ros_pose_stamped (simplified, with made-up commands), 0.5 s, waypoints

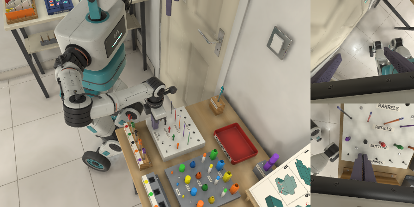R 407 -230 18, 0 0 -100, 66 -75 0, 3. L 316 307 285, 0 0 -100, 0 -100 0, 128. Base. Camera 618 -839 988, -20 59 -78, 95 33 0
right_pose: {position: {x: 0.4074, y: -0.2305, z: 0.0181}, orientation: {x: 0.936, y: 0.352, z: -0.001, w: 0.000}}
right_gripper: {position: 0.0033}
left_pose: {position: {x: 0.3161, y: 0.3065, z: 0.2846}, orientation: {x: 1.000, y: 0.000, z: 0.000, w: 0.000}}
left_gripper: {position: 0.1280}
base: {forward: 0.0000, left: 0.0000, turn_left: 0.000}

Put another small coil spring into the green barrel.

right_pose: {position: {x: 0.4004, y: -0.2369, z: 0.1119}, orientation: {x: 0.936, y: 0.352, z: 0.000, w: 0.000}}
right_gripper: {position: 0.0003}
base: {forward: 0.0000, left: 0.0001, turn_left: 0.000}
